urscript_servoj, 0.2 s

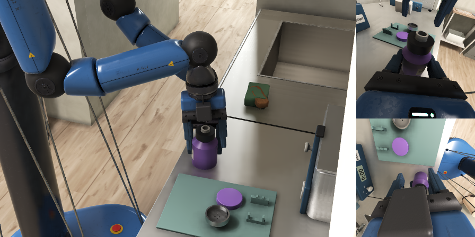R joints -15 3 103 -7 -101 91, 461 -140 120, 11 -10 -99, -97 -22 -9, 66. L joints -14 5 59 84 -60 69, 446 -71 46, 19 -93 -30, -98 -20 0, 63. Torso joints 845. Base. Camera 601 -983 799, -19 79 -58, 97 23 -1
servoj([-0.2687, 0.0469, 1.8055, -0.1275, -1.7688, 1.5952]) # right
rq_move(76) # right
servoj([-0.2379, 0.0803, 1.0219, 1.4685, -1.0463, 1.1996]) # left
rq_move(85) # left
set_torso([0.845])
set_base([0.000, 0.000, 0.0000])

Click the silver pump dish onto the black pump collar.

servoj([-0.2351, 0.0278, 1.8000, -0.1522, -1.7106, 1.4119]) # right
servoj([-0.2392, 0.0816, 1.0182, 1.4634, -1.0424, 1.2002]) # left
rq_move(100) # left
